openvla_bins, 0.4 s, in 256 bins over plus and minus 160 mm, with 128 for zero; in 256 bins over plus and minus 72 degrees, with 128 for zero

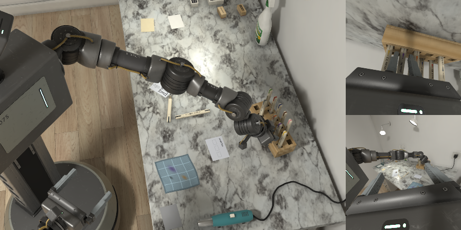R -219 185 1147, 56 -65 51, 83 45 -33, 110. L 387 76 1671, 62 21 76, -36 -78 51, 26. Camera 2272, 1 -55 -84

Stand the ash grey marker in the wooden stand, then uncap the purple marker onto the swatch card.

128 128 128 128 128 128 255 129 128 128 128 128 128 0
